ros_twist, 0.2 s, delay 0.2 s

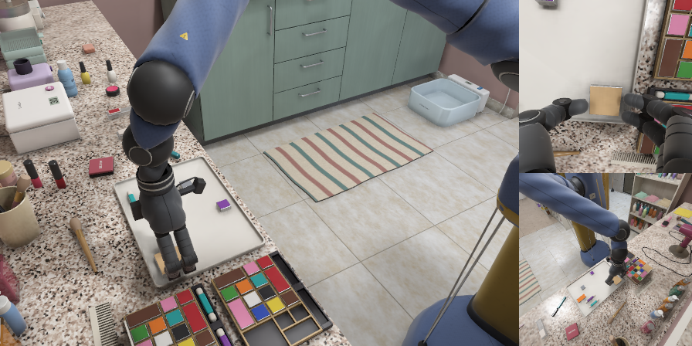R 732 -557 31, 0 0 -100, 24 97 0, 53, tips 0 -38 163, 15 37 164, -15 37 164. Base. Camera 966 -56 667, -53 -56 -64, -73 68 0

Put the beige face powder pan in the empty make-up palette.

twist: {linear: {x: 0.002, y: 0.001, z: -0.006}, angular: {x: 0.00, y: 0.00, z: 0.00}}
gripper: {position: 0.043}
thumb: {thumb_x: 0.000, thumb_y: 0.034, thumb_z: -0.019}
index: {index_x: 0.000, index_y: -0.030, index_z: -0.020}
middle: {middle_x: 0.000, middle_y: -0.021, middle_z: -0.016}
cmd_vel: {linear: {x: 0.000, y: 0.000}, angular: {z: 0.00}}
